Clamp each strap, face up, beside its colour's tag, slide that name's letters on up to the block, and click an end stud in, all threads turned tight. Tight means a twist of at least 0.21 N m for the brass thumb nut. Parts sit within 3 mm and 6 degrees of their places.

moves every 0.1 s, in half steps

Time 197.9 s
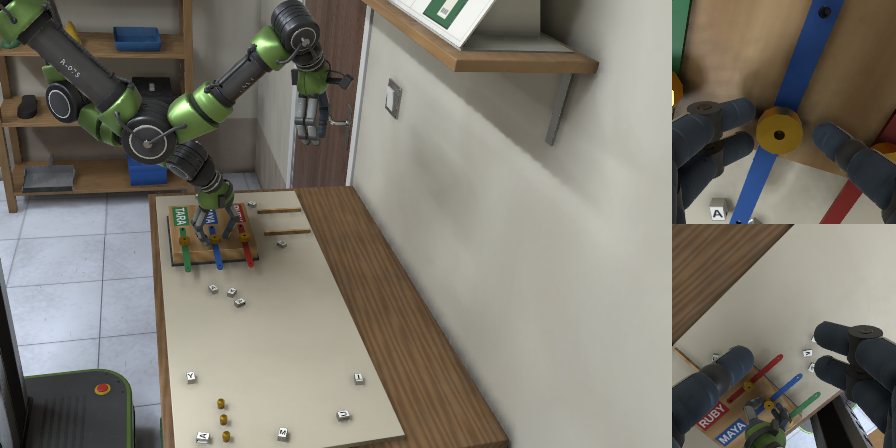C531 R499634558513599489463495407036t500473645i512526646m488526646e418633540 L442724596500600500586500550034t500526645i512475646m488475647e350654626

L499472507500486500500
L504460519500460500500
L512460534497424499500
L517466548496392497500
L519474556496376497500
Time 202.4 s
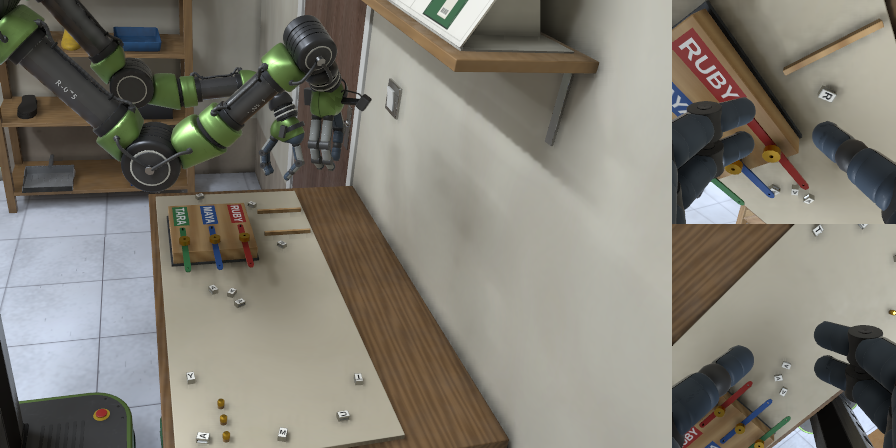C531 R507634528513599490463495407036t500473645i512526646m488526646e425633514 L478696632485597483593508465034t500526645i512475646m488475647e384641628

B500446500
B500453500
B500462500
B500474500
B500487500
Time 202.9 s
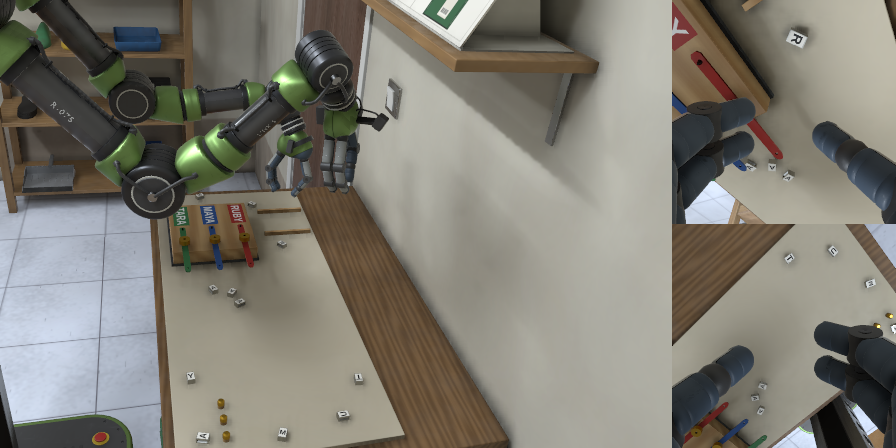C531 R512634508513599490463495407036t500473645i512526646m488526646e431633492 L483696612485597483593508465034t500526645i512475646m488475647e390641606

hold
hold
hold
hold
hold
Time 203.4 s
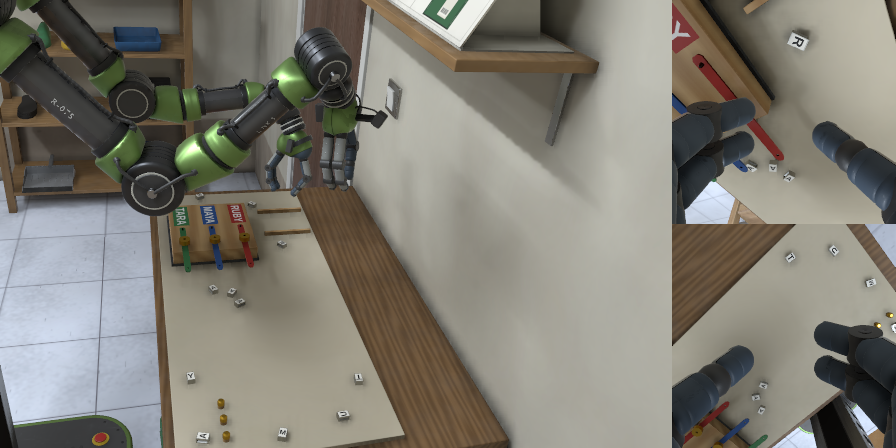C531 R512634510513598489463495407036t500473645i512526646m488526646e431633491 L483696614486597482593507465034t500526645i512475646m488475647e391641605

hold
hold
hold
hold
hold
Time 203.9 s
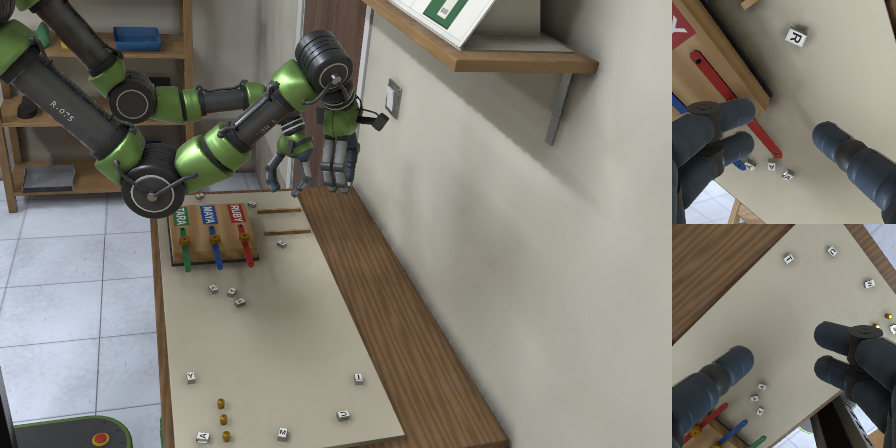C531 R512634509513599489463495407036t500473645i512526646m488526646e431633491 L483696613485597483593508465034t500526645i512475646m488475647e391641605

hold
hold
R496500497 L497500499
R496508497e503508501 L497508499e505506502
R497524499e503522501 L497522499e505520502
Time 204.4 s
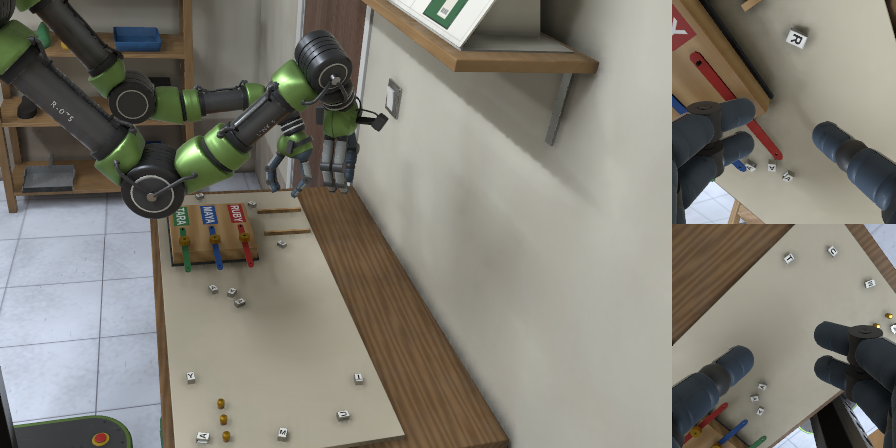C531 R512635509513599489463495407036t500473645i512526646m488526646e431633491 L483697613485597483593508465034t500526645i512475646m488475647e391641605

R498540501e503538501 L497540499e505536502
R498556501e500550500 L497556499e505546502
R498562501e498554501 L498562501e505550502
R497558499e500554500 L498558501e505550502
R497554499e500552500 L497554499e505550502
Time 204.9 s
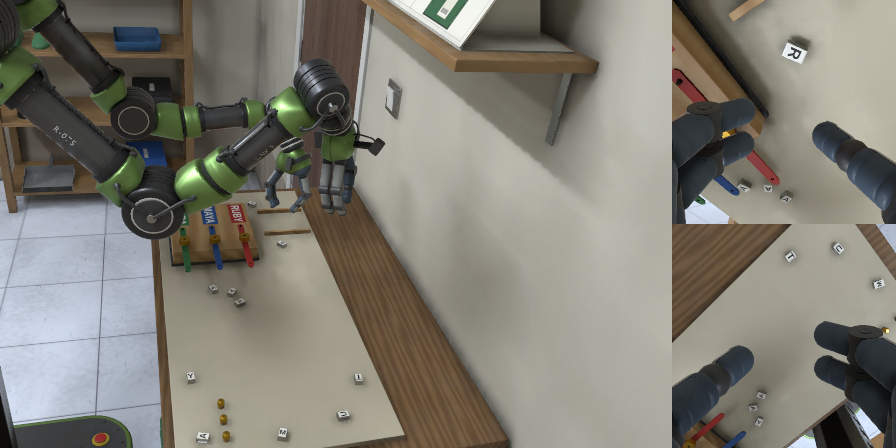C531 R512647509513599489463495407036t500473645i512526646m488526646e430644491 L483709613485597483593508465034t500526645i512475646m488475647e391651605

R497552499e503550501 L497550499e505548502
R496550500e503550501 L497550499e505548502
R496550500e503550501 L497548499e505548502
R496550500e503550501 L497550499e505548502
R497550499e503550501 L497550499e505548502
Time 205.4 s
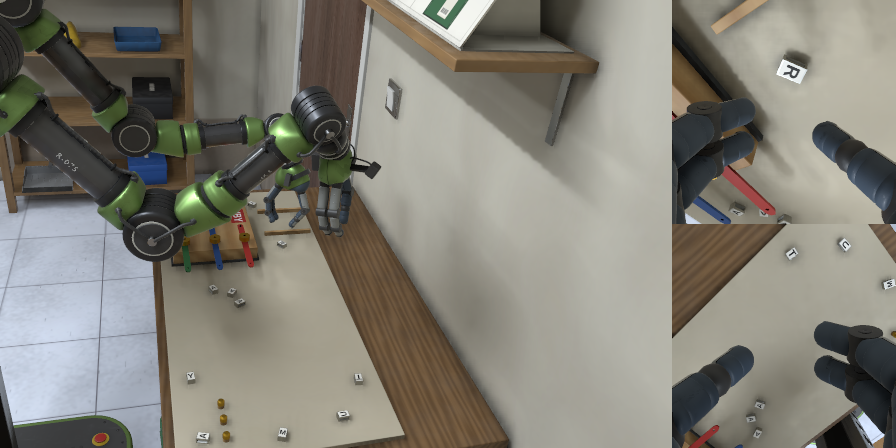C531 R512658509513599489463495407036t500473645i512526646m488526646e430655491 L483720613485597483593508465034t500526645i512475646m488475647e391662605

R497544499e505548502 L497546499e505548502
R497534499e510542501 L497534499e505548502
L497518499
R498506501
hold
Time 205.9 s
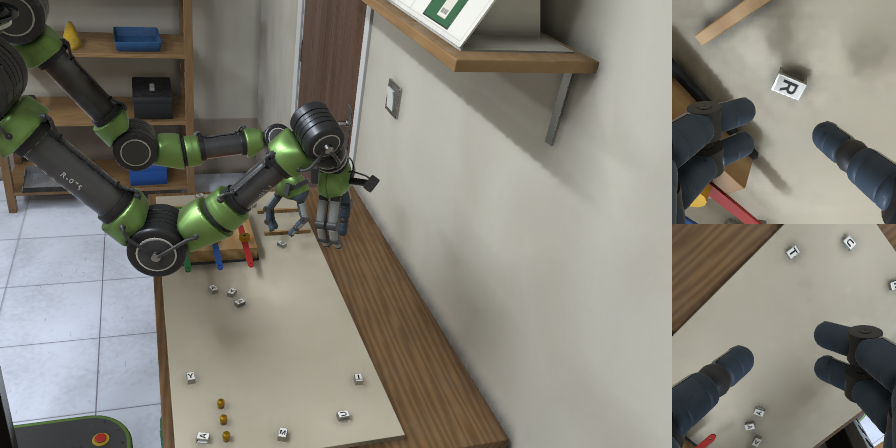C531 R512664509513599489463495407036t500473645i512526646m488526646e431663491 L483725613486597483593508465034t500526645i512475646m488475647e391671605

hold
hold
hold
hold
L498514501500498500500
L498530501500496500500
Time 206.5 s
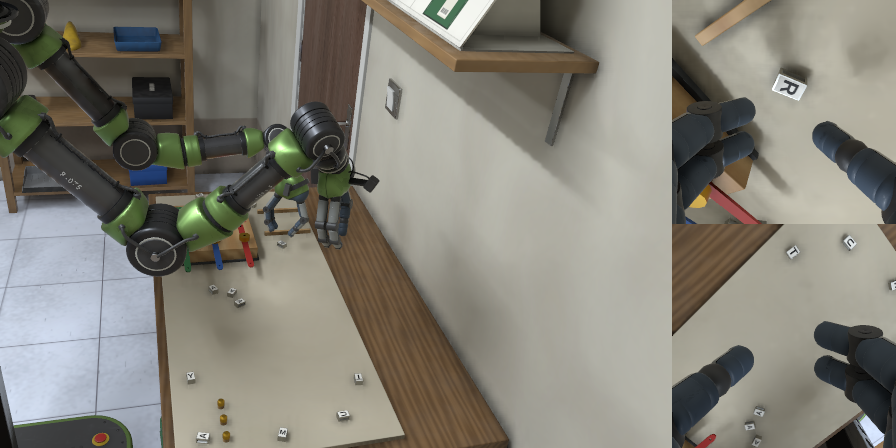C531 R512664509513599489463495407036t500473645i512526646m488526646e431663491 L483726613485597483593508465034t500526645i512475646m488475647e391670605

L498546501
R497498499 L497548499500496500500
L497542499
L497532499
L497518499
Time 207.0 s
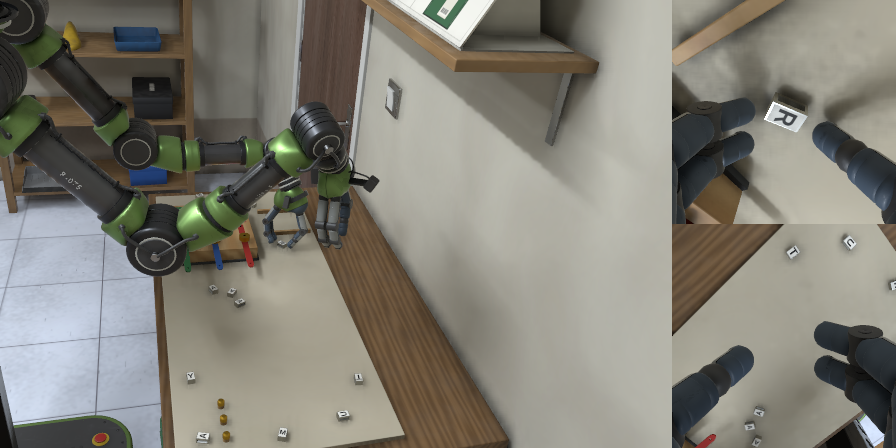C531 R512664509513599489463495407036t500473645i512526646m488526646e431663491 L483735613485597482594508467034t500526645i512475646m488475647e391670605

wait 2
Lt500501501
hold
Lt500502501
Lt500496500i500508500m500509500
Li500510500m500510500
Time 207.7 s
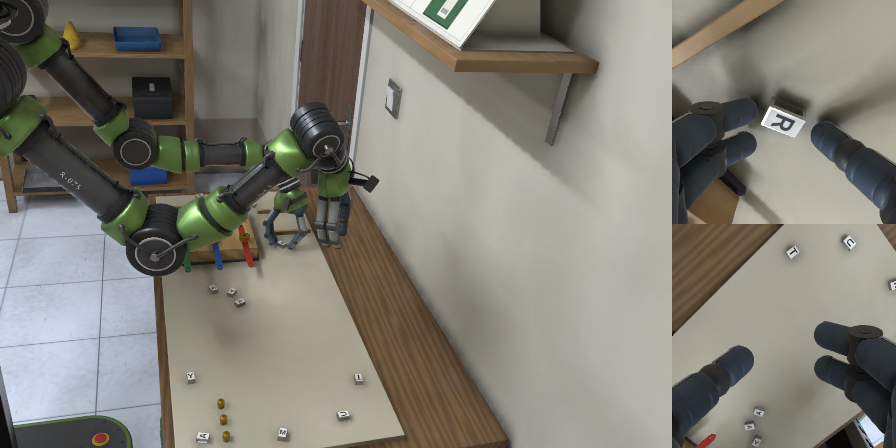C531 R512664509513599489463495407036t500473645i512526646m488526646e431663491 L483736613486597482594507467030t500525645i512478647m488478647e391670605

Lt500495500i500505500m500506500
Lt500495500i500505500m500505500
Lt500495500
Lt500495500
Lt500497500i500501500
Lt500496499i500503499m500503499
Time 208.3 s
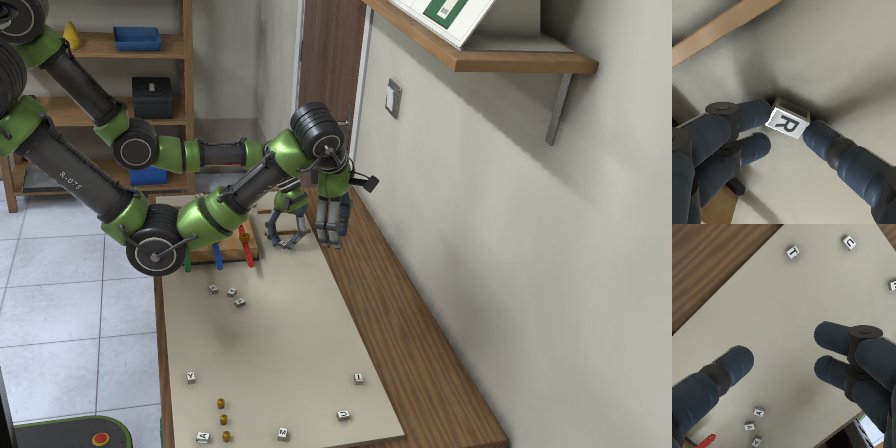C531 R512664509513599489463495407036t500473645i512526646m488526646e431663491 L483736613486597482594507467019t500520646i512484647m488485647e391670605

Lt500493497i500506498m500506498
Lt500491497i500507498m500507498
L496492500500504500500i500507498m500505498
L496472500500512500500i500508498m500503499
L497452499500536500500t500495499
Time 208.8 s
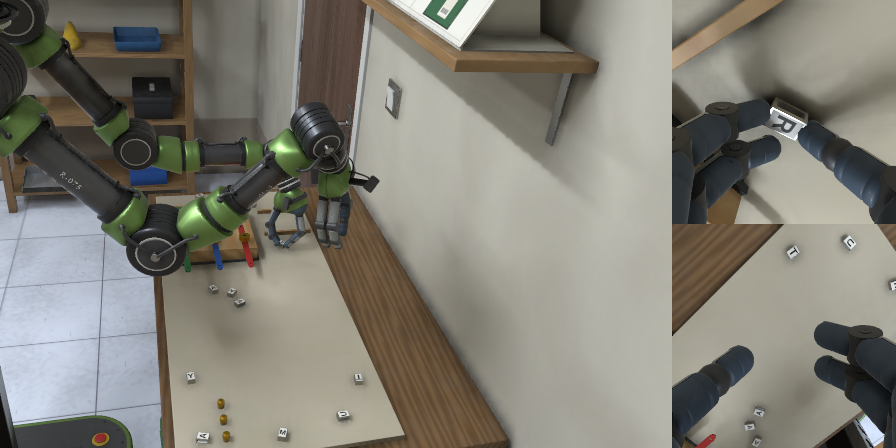C531 R512664509513599489463495407036t500473645i512526646m488526646e431663491 L483735613486597482593508465012t500517644i512483647m488492645e391670605

L500438500500570500500t500499500i500507498m500498501
L501438497500602500500i500506498
L500444491500620500500t500499500
L496452484500626500500t500497499i500506498
L493462474499628498500t500496499m500501500
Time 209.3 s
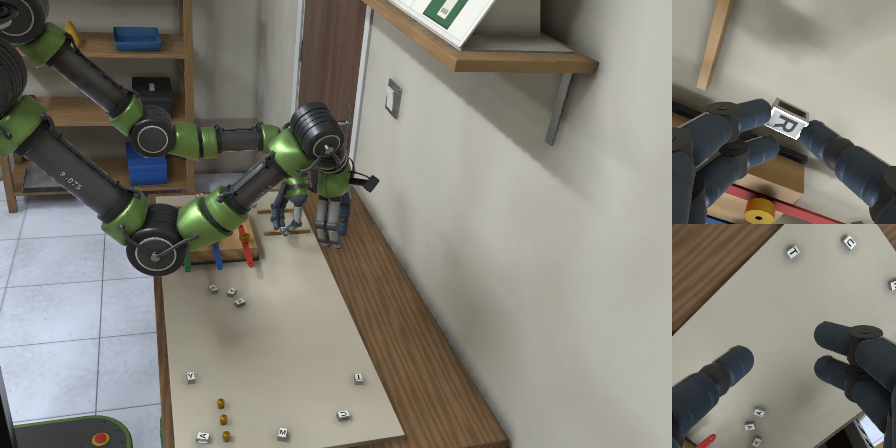C531 R512664509513599489463495407036t500473645i512526646m488526646e431663491 L483723612478598496550508414014t500518645i512484647m488490645e402661607

L488472470502618492500t500495498i500507497
L487482468506600478500t500494498i500508497m500502499
L484488472512582464500t500496498i500507497m500501499
L483492473517570452500t500499499i500505498m500498500
L480496472524572448500t500499500
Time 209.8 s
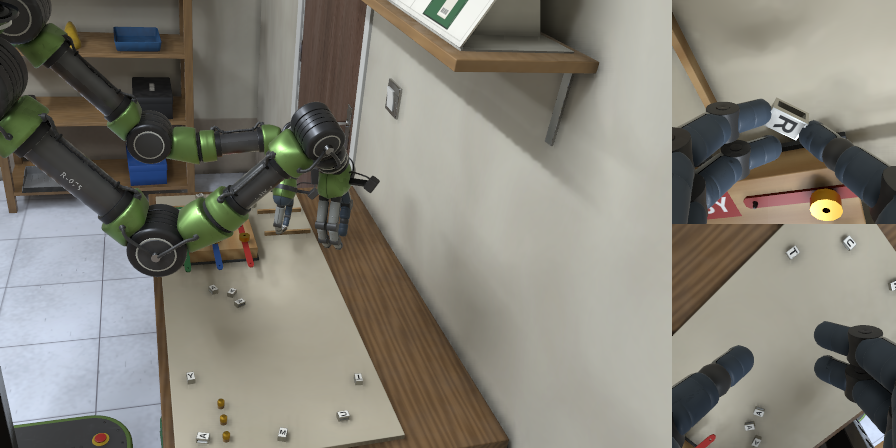C531 R512664509513599489463495407036t500473645i512526646m488526646e431663491 L481720607500599514482514403013t500518645i512484646m488491645e399665601

L480498463531582449500
L478500457541596454500i500504499
L479500450550606466500
L477500446555610476500
L479500445559612488500
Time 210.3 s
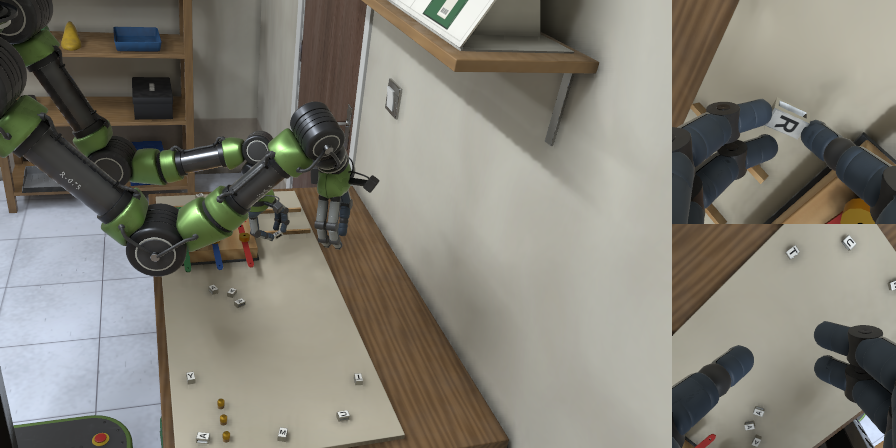C531 R512664509513599489463495407036t500473645i512526646m488526646e431663491 L478719598544586525435550443015t500519645i512484647m488489645e379678592

L479500445562612496500
L480500447562612504500
L481500449561612512500t500496498i500505498m500501500
L481500449558612518500t500495498i500506498
L482498451555612524500t500494498m500502500
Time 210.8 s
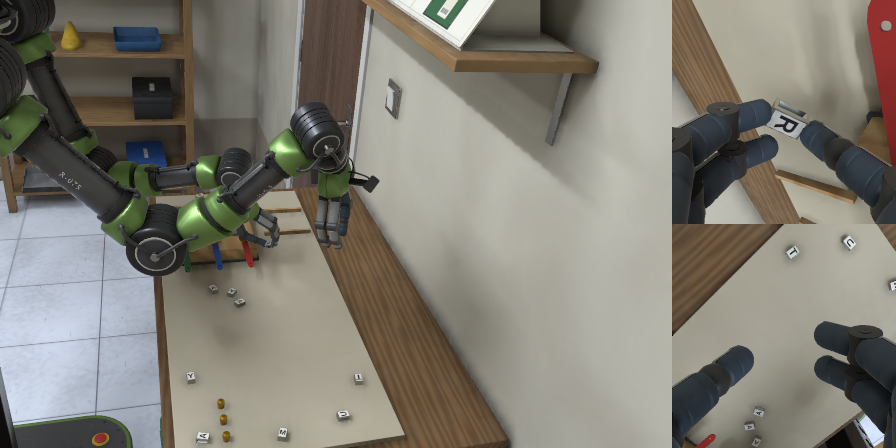C531 R512664509513599489463495407036t500473645i512526646m488526646e431662491 L475719587561578516422554532014t500518645i512484646m488490645e370682585

L483498452549612535500i500507498
L486496455543612545500t500494498i500508497m500502499
L489496456536608556500t500494498i500509497m500502499
L490498457529610557500m500502499
L488500458523614549500
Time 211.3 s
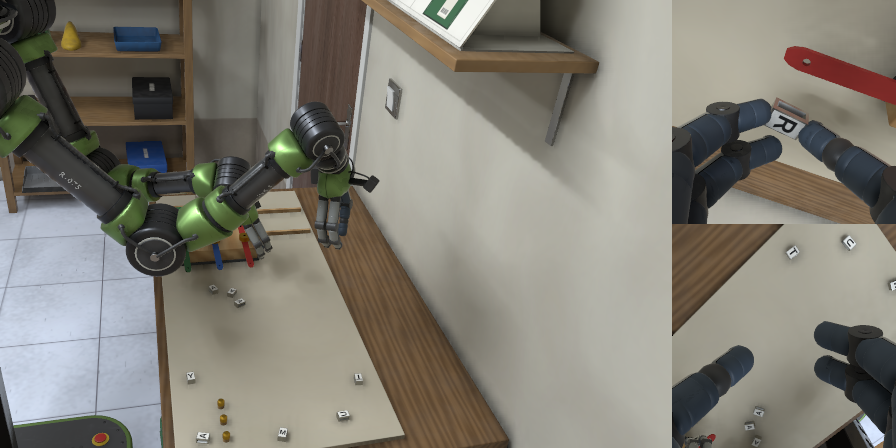C531 R512664509513599489463495407036t500473645i512526646m488526646e431662491 L472719576538592498466516593012t500518645i512484647m488492644e374680581

L487504459515620535500t500495499i500508497m500500501
L486508462508624518500t500498500i500506498m500498501
L484514468504626507500t500499500m500497501
L488520475500626500500
L491524484501614497500t500496499m500499500
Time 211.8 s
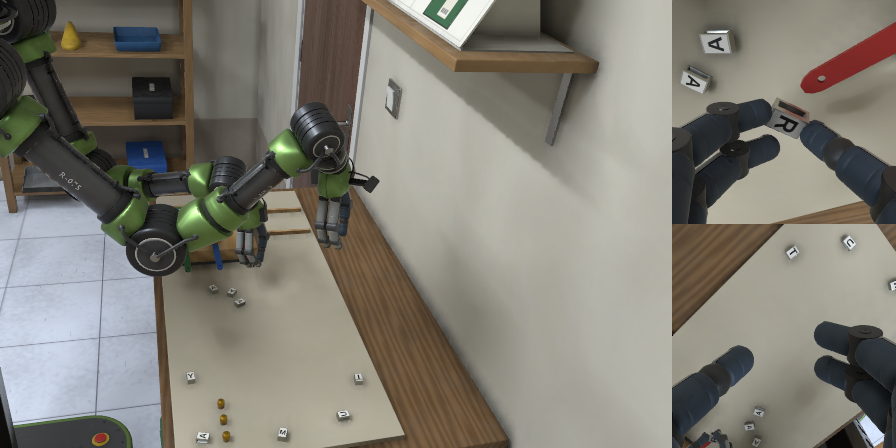C531 R512664509513599489463495407036t500473645i512526646m488526646e431663491 L469722568514598483551508586014t500519645i512484647m488490645e370682583

L495524491501590497500i500507498m500501500
L498518497501560497500t500494498m500502499
Lt500495499m500501500
L498502501499512498500t500498499i500505498m500499500
hold
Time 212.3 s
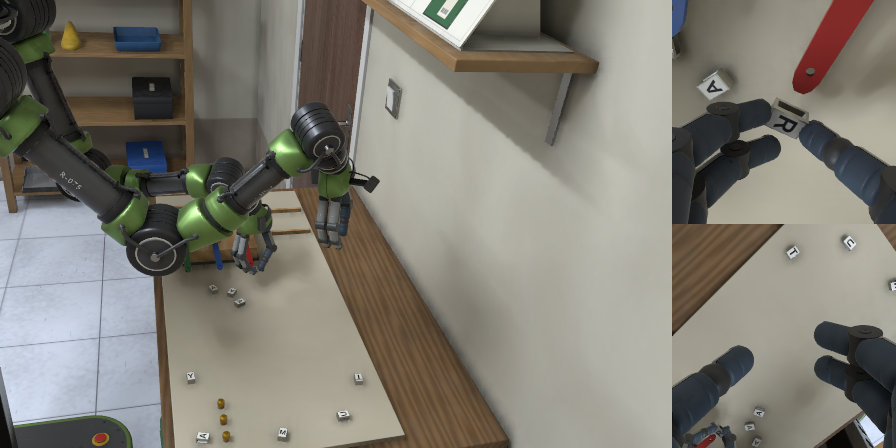C531 R512664509513599489463495407036t500473645i512526646m488526646e431662491 L469726566506597479583507556013t500518645i512484647m488491645e367683585

hold
hold
L493502508498496501500
L491504517498492501500
L489506525
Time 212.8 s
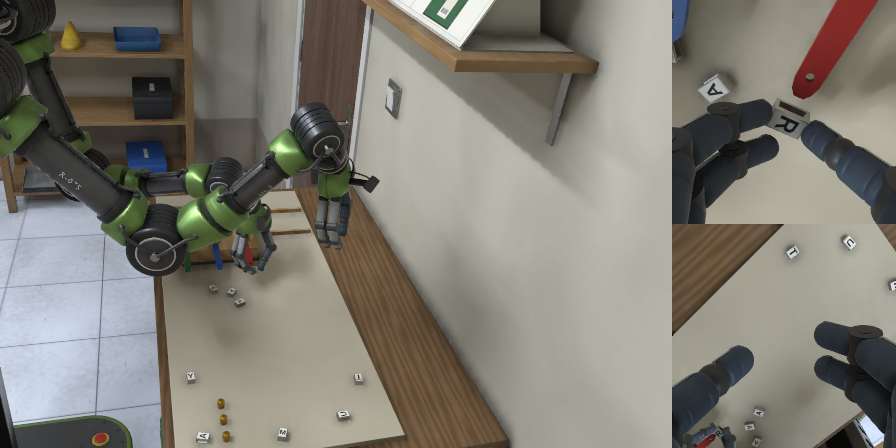C531 R512664509513599489463495407036t500473645i512526646m488526646e431663491 L468726567506597478582508557014t500519645i512485646m488490645e366683585

L488506527
L489504529
L488502532
L486500540
L484500550
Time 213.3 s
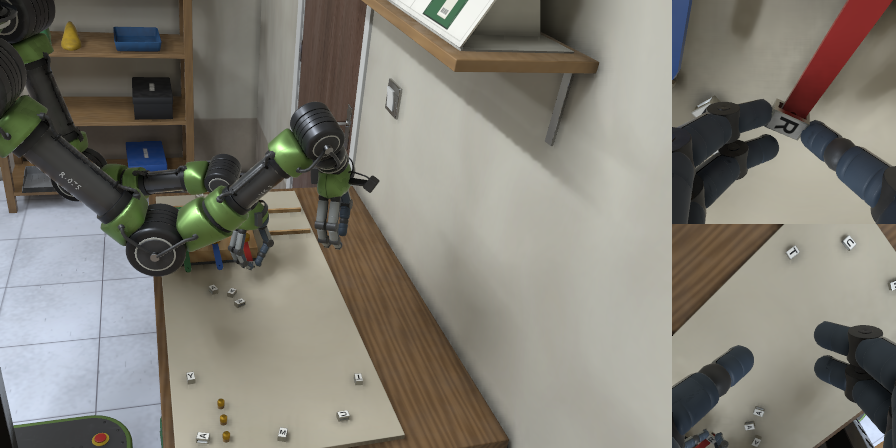C531 R512664509513599489463495407036t500473645i512526646m488526646e431662491 L466727573507597478581508558014t500519645i512485646m488490645e363684587

L482500558
L482500563
L480500564m500507498
L482500563t500496499m500510497
L486500549t500495499i500505499m500511496
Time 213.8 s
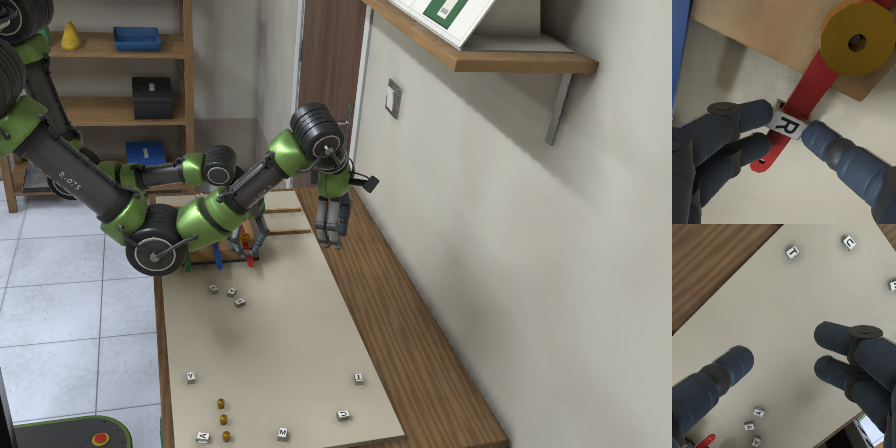C531 R512664509513599489463495407036t500473645i512526646m488526646e431662491 L463727586507597477581508558017t500519645i512485646m488485647e359685590

L491500533t500494499i500506499
Lt500493498i500506498m500512495
hold
Lt500493498
Li500506498
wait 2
